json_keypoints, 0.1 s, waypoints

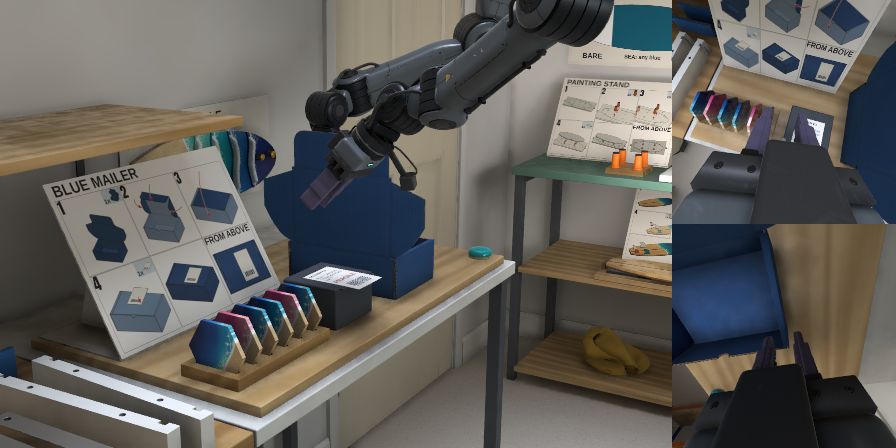R 423 -105 132, 1 4 -100, 95 -30 0, 28. L 339 261 247, 68 -5 -73, -19 -98 -11, 35. Base. Camera -61 1681 589, 24 -94 -25, -97 -25 -1
{"right": {"points": [422.0, -110.3, 252.1, 400.6, -98.0, 132.2, 446.2, -112.3, 132.1]}, "left": {"points": [256.8, 266.6, 334.1, 333.7, 234.4, 243.6, 343.9, 288.0, 249.8]}, "base": [0.0, 0.0, 0.000]}

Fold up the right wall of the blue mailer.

{"right": {"points": [420.9, -112.4, 211.9, 405.8, -99.6, 92.1, 440.9, -110.7, 92.2]}, "left": {"points": [257.8, 266.9, 335.6, 333.6, 234.6, 244.3, 343.7, 287.3, 249.9]}, "base": [0.5, 0.1, 0.000]}
